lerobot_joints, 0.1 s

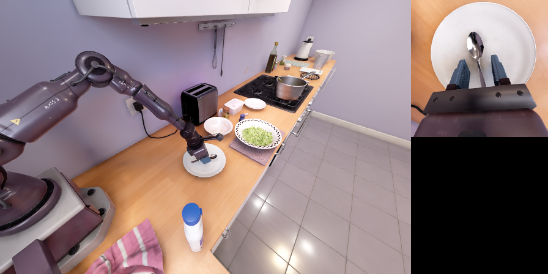R joints -3 65 -33 90 -115 -21 -28, 470 -200 933, 28 -23 -93, -64 -77 0, 45. Camera 138 -433 1432, 60 42 -68, 57 -82 0
{"j1.pos": -3.0, "j2.pos": 65.4, "j3.pos": -33.3, "j4.pos": 90.0, "j5.pos": -115.1, "j6.pos": -20.7, "j7.pos": -27.7, "grip.pos": 47}

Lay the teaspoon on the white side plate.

{"j1.pos": -5.5, "j2.pos": 61.1, "j3.pos": -36.0, "j4.pos": 93.7, "j5.pos": -116.6, "j6.pos": -22.6, "j7.pos": -26.7, "grip.pos": 47}
